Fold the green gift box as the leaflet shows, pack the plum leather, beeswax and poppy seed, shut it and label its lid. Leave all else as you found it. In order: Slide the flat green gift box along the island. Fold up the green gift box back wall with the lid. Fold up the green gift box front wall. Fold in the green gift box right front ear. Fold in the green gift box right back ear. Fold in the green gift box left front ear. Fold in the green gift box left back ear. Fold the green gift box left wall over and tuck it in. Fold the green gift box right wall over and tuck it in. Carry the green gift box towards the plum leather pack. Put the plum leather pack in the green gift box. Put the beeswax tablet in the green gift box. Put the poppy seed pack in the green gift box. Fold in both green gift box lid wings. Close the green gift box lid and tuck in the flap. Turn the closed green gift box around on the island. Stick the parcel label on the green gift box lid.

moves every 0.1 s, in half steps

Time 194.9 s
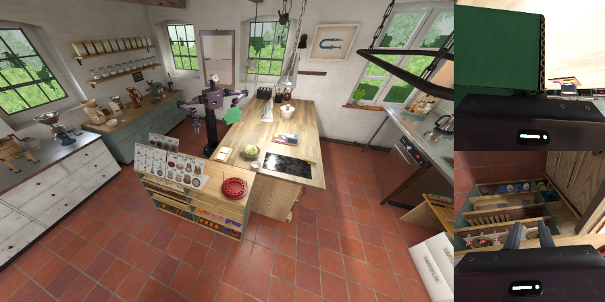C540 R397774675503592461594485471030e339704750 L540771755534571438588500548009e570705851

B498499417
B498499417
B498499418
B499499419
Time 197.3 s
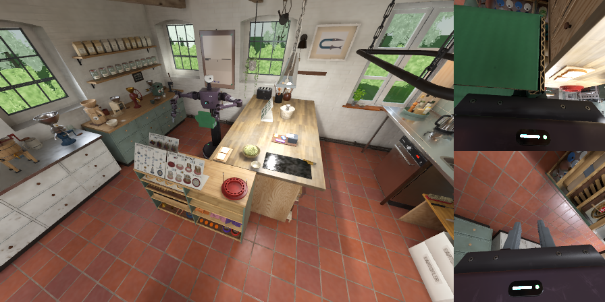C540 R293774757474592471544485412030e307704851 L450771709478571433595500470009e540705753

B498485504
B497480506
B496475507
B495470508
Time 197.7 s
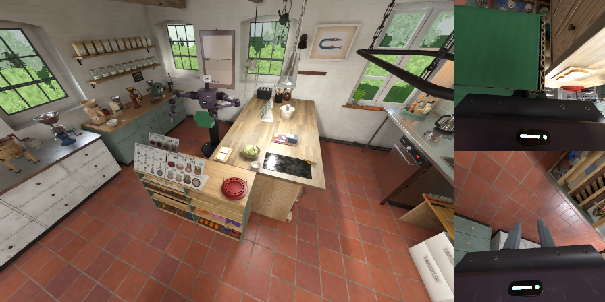C540 R285774758474592471546485412030e299704852 L443771713480571432596500471009e533705757

B495465510
B494460512
B493455513
B493452513
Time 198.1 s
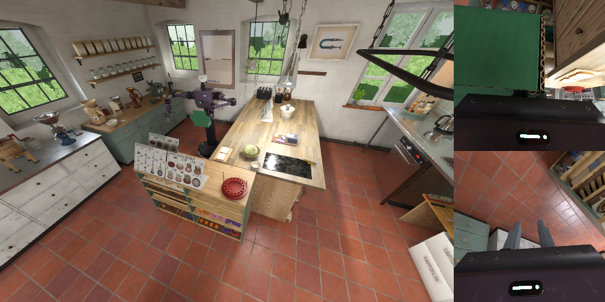C540 R271774758475592470549485414030e282704852 L430771719482571432597500475009e519705766

B493449514
B492445516
B492442517
B492441517
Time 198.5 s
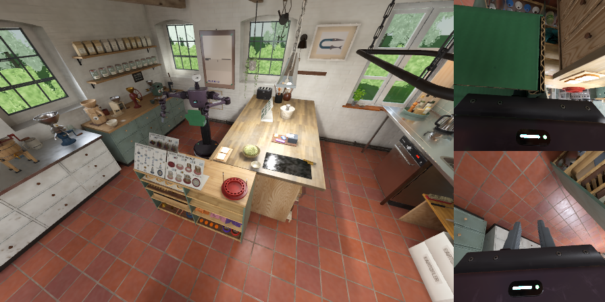C540 R254774758477592469553485416030e258704852 L414771725485571431598500479009e500705777

B491440517
B491438517
B491437518
B491438518
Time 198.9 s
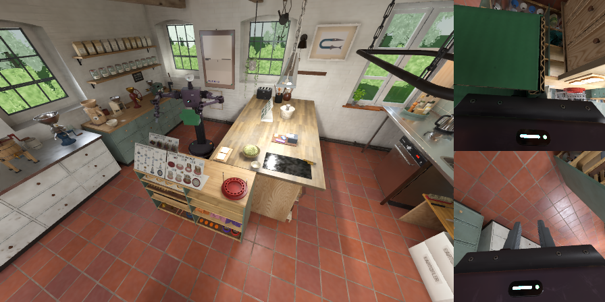C540 R229774756479592467558485420030e231704851 L391770733489571430599500485009e476705789

B491438518
B492439517
B492440517
B492442516
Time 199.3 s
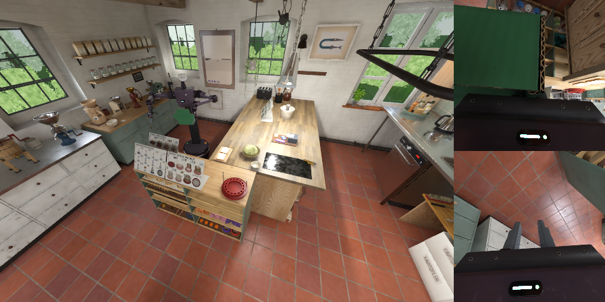C540 R208774753480592466562485423030e205704848 L371771739493571430600500490009e453705799

B492445516
B492448515
B492451514
B493455513
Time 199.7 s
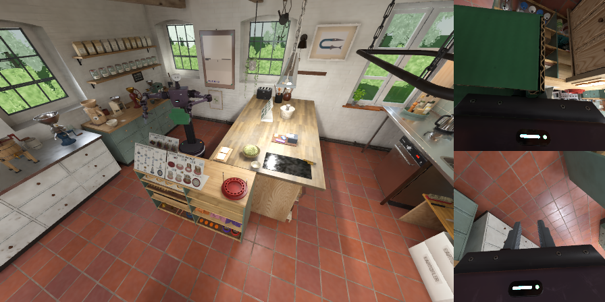C540 R190774750482592465565485426030e182704844 L353770743496571429600500495009e432705808

B494459512
B495464510
B496468509
B496473508
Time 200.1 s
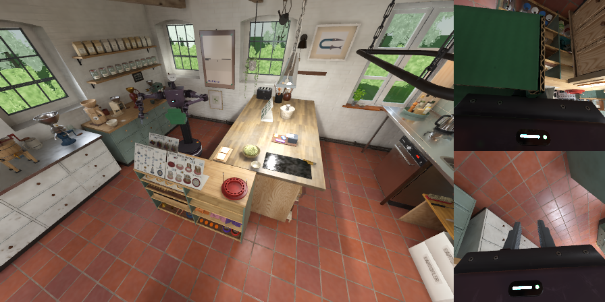C540 R178774747483592465567485428030e166704841 L342770745499571429600500498009e417705813

B497479506
B497485504
B498490503
hold
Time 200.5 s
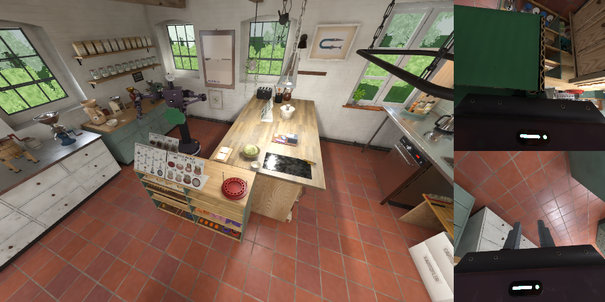C540 R173774746484592465568485429030e159704839 L337770746500571429600500499009e411705815

B500497502
B500492504
B500485507
B500479510
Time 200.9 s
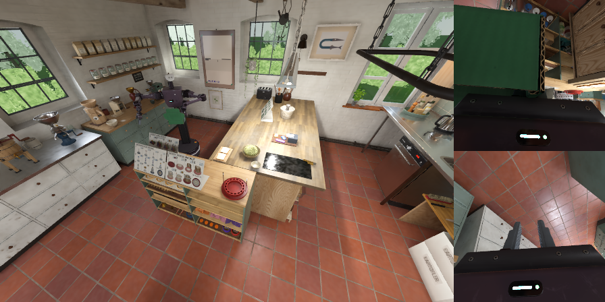C540 R172774744484592464569485430030e156704837 L336771747500571429600500501009e408705816

B501473513
B501467516
B501462519
B500457522
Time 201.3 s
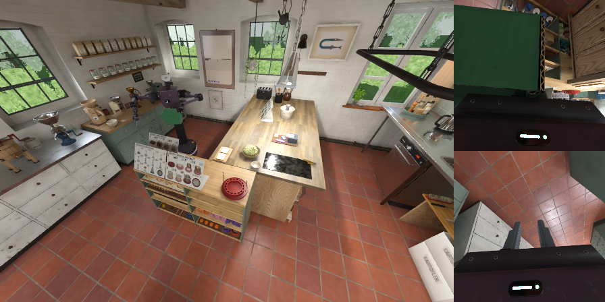C540 R162774735486592464573485433030e144704829 L326771747504571429600500506009e396705819

B501453524
B501449526
B501446527
B501443528
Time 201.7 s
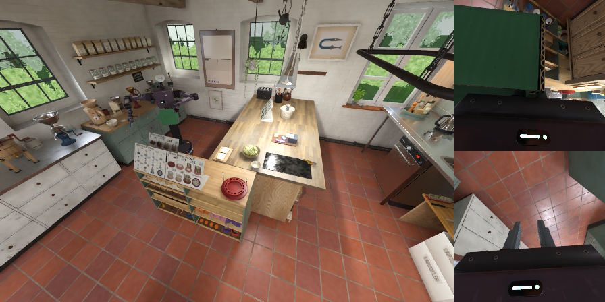C540 R150774722489592463578485439030e125704814 L312770747510571430599500514009e377705824

B502441529
B502440530
B502439531
B502439531
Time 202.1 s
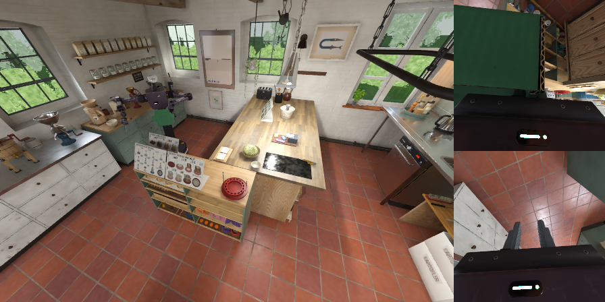C540 R138774705492592462583485447030e104704795 L297771745516571431597500523009e354705828

B502440530
B501442529
B501444528
B501446527
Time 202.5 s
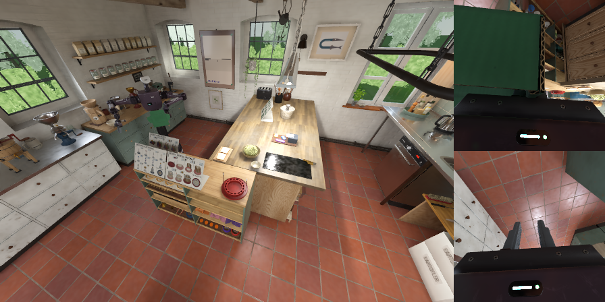C540 R127774688496592461588485455030e085704774 L282770742522571433595500532009e332705830

B501449526
B501454523
B501459521
B501463518
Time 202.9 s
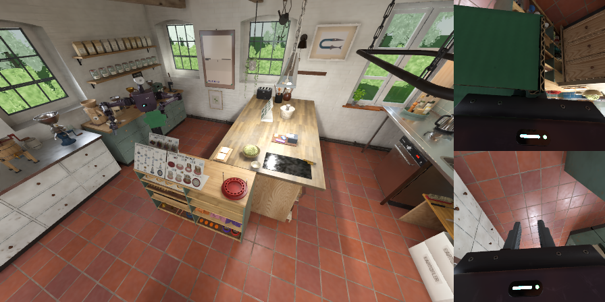C540 R120775674499592461591485461030e072704756 L271770738527571435592500538009e314705830

B501468516
B500475513
B500481510
B500487506
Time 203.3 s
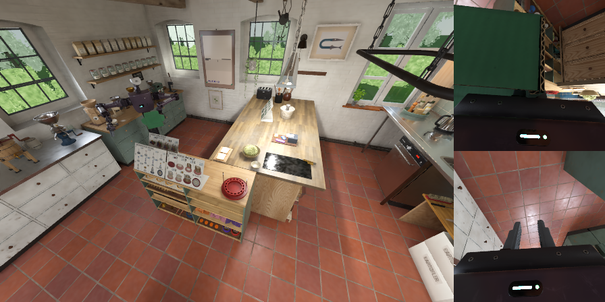C540 R117775667500592461592485464030e065704746 L265770736529571436591500541009e303705830

hold
B501497502
B502493503
B504485507
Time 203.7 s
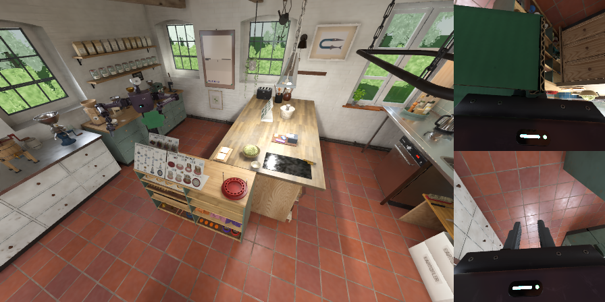C540 R117774665500592461592485465030e063704743 L265771736530571436591500542009e301705829

B506478510
B509471512
B511465514
B513460518
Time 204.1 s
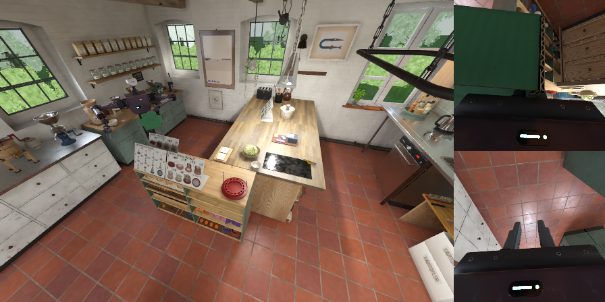C540 R114774652502592461594485469030e058704730 L258770728532571437589500546009e293705824

B514455520
B515450522
B517446523
B518444525
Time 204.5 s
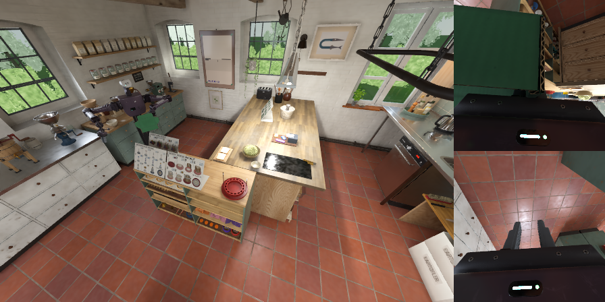C540 R111774633504592461595485474030e050704705 L251770719536571439586500551009e278705815

B519442526
B519441526
B519440526
B519441526
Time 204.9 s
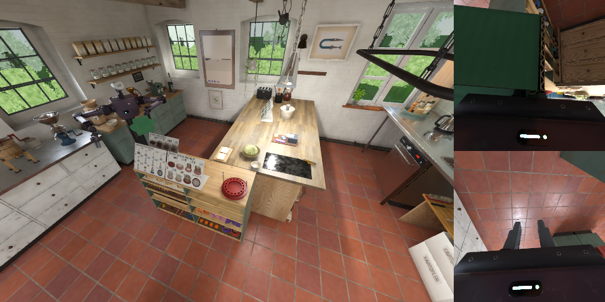C540 R109774607507592462597485482030e043704675 L241771704541571442582500558009e261705802

B518443525
B517445524
B516448523
B515452521
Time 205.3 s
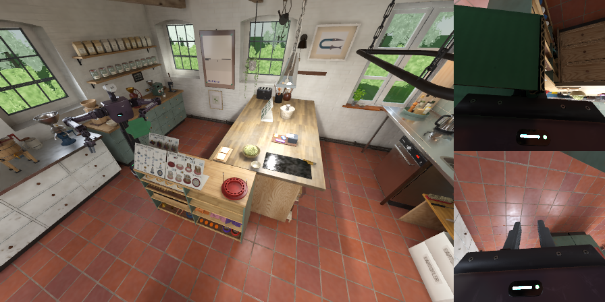C540 R109774581511592462598485490030e038704646 L233770688546571446576500565009e246705789

B514457519
B512463517
B510469514
B507475511
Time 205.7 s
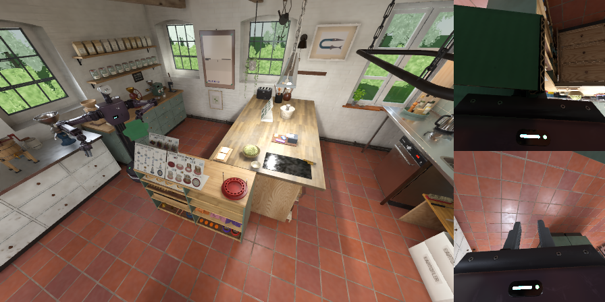C540 R110775566512592463599485495030e036704625 L229771678548571448573500568009e236705780

B505481508
B503488505
B502495502
B501496500
